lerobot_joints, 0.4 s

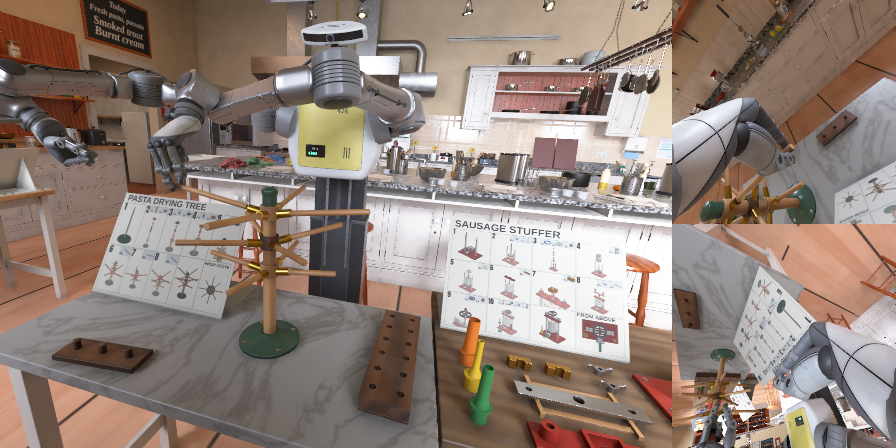R joints 58 92 -64 67 147 -109 105, 487 -551 380, 6 99 -14, -50 -9 -86, 0, tips 17 40 134, 20 53 135, 7 47 74, -11 45 66. L joints 101 3 -82 91 62 -96 104, 548 -246 348, 0 15 -99, -100 3 0, 0, tips 17 -39 134, 17 -61 135, 7 -48 68, -11 -46 60. Torso joints 794. Base. Camera 1145 251 471, -94 -20 -27, -23 97 6
{"right_j1.pos": 57.8, "right_j2.pos": 91.5, "right_j3.pos": -64.2, "right_j4.pos": 66.6, "right_j5.pos": 147.0, "right_j6.pos": -109.3, "right_j7.pos": 104.9, "right_grip.pos": 0, "right_thumb_x.pos": 16.9, "right_thumb_y.pos": 40.3, "right_thumb_z.pos": 133.6, "right_index_x.pos": 19.9, "right_index_y.pos": 53.1, "right_index_z.pos": 135.0, "right_middle_x.pos": 7.0, "right_middle_y.pos": 47.1, "right_middle_z.pos": 73.8, "right_ring_x.pos": -10.7, "right_ring_y.pos": 44.6, "right_ring_z.pos": 65.8, "left_j1.pos": 101.4, "left_j2.pos": 2.9, "left_j3.pos": -82.0, "left_j4.pos": 90.7, "left_j5.pos": 62.4, "left_j6.pos": -96.0, "left_j7.pos": 104.1, "left_grip.pos": 0, "left_thumb_x.pos": 16.7, "left_thumb_y.pos": -39.1, "left_thumb_z.pos": 133.9, "left_index_x.pos": 17.2, "left_index_y.pos": -60.9, "left_index_z.pos": 135.4, "left_middle_x.pos": 7.3, "left_middle_y.pos": -48.3, "left_middle_z.pos": 68.2, "left_ring_x.pos": -10.7, "left_ring_y.pos": -46.4, "left_ring_z.pos": 59.9, "t1.pos": 793.8, "forward.pos": 0.0, "left.pos": 0.0, "turn_left.pos": 0.0}

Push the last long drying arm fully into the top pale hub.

{"right_j1.pos": 57.8, "right_j2.pos": 91.5, "right_j3.pos": -64.2, "right_j4.pos": 66.5, "right_j5.pos": 147.0, "right_j6.pos": -109.3, "right_j7.pos": 104.9, "right_grip.pos": 0, "right_thumb_x.pos": 17.9, "right_thumb_y.pos": 44.2, "right_thumb_z.pos": 132.7, "right_index_x.pos": 19.9, "right_index_y.pos": 55.1, "right_index_z.pos": 135.0, "right_middle_x.pos": 7.0, "right_middle_y.pos": 47.1, "right_middle_z.pos": 74.2, "right_ring_x.pos": -10.7, "right_ring_y.pos": 44.6, "right_ring_z.pos": 65.7, "left_j1.pos": 100.9, "left_j2.pos": 4.0, "left_j3.pos": -82.0, "left_j4.pos": 92.4, "left_j5.pos": 62.3, "left_j6.pos": -96.4, "left_j7.pos": 104.5, "left_grip.pos": 1, "left_thumb_x.pos": 18.3, "left_thumb_y.pos": -55.6, "left_thumb_z.pos": 127.8, "left_index_x.pos": 20.2, "left_index_y.pos": -43.3, "left_index_z.pos": 128.5, "left_middle_x.pos": 7.3, "left_middle_y.pos": -48.3, "left_middle_z.pos": 68.0, "left_ring_x.pos": -10.6, "left_ring_y.pos": -45.6, "left_ring_z.pos": 60.6, "t1.pos": 793.8, "forward.pos": 0.0, "left.pos": 0.0, "turn_left.pos": 0.0}
